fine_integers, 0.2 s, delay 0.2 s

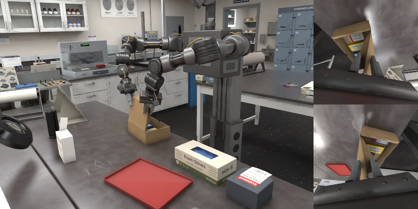R 554 -101 180, -5 46 -89, -89 -42 -17, 28. L 550 87 180, -2 -46 -89, 91 -38 18, 28. Base. Camera 1117 1215 582, -46 -84 -28, -87 49 -4
55414,-10085,18044,-23371,14191,4007,2786,54988,8689,18025,23008,14569,-3821,2788,0,0,0

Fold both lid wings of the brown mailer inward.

55785,-9990,17867,-19861,15759,4974,1350,55265,8649,17822,19522,16110,-4805,1503,2,0,2
